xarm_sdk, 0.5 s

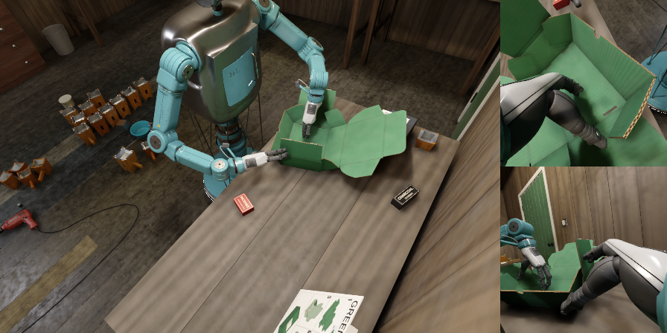R 417 -174 896, 10 90 -42, 87 12 47, 96, tips 15 -11 123, 21 102 126, 4 105 126. L 425 87 838, -16 32 -93, -32 88 36, 96, tips 15 13 123, 21 -106 124, 4 -107 125. Base. Camera 876 -799 1804, -43 45 -79, 79 60 -9
right.set_servo_cartesian([416.8, -173.6, 896.4, 131.6, -50.7, 139.1])
right.set_gripper_position(850)
right.move_thumb(15.0, -10.9, 123.4)
right.move_index(21.1, 101.7, 125.5)
right.move_middle(4.1, 105.0, 125.6)
left.set_servo_cartesian([424.6, 87.4, 838.4, 159.1, -2.1, -158.9])
left.set_gripper_position(850)
left.move_thumb(15.3, 12.7, 122.8)
left.move_index(21.5, -106.1, 123.7)
left.move_middle(4.1, -106.7, 125.0)
base.move(0.0, 0.0, 0.0)

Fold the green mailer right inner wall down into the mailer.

right.set_servo_cartesian([447.4, -224.3, 910.4, 139.0, -49.7, 149.9])
right.set_gripper_position(845)
right.move_thumb(15.1, -11.1, 123.5)
right.move_index(21.1, 104.6, 125.0)
right.move_middle(4.1, 105.2, 125.6)
left.set_servo_cartesian([421.4, 117.0, 864.5, 156.8, -2.8, -151.7])
left.move_thumb(16.1, 12.5, 122.7)
left.move_index(21.5, -105.6, 123.8)
left.move_middle(4.1, -106.5, 125.3)
